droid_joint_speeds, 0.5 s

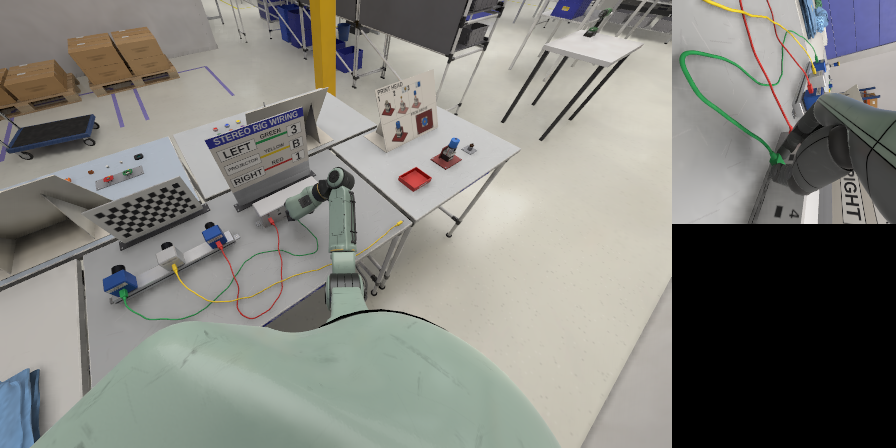R joints -35 30 83 53 -103 -119, 459 476 58, 16 55 -82, -94 35 5, 1, tips 20 43 148, 21 72 150, 9 54 76, -14 52 67. Torso joints 657. Base. Head 34 54. Camera 91 40 748, 49 32 -81, 55 -83 0

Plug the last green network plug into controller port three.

[-0.02, 0.07, -0.15, 0.00, 0.06, -0.03, 1.00, 0.000, 0.000, 0.000, 0.000, 0.000, 0.000, 0.000, 0.000, 0.000, 0.000, 0.000, 0.000, 0.000, 0.000, 0.000, 0.000, 0.00, 0.00]
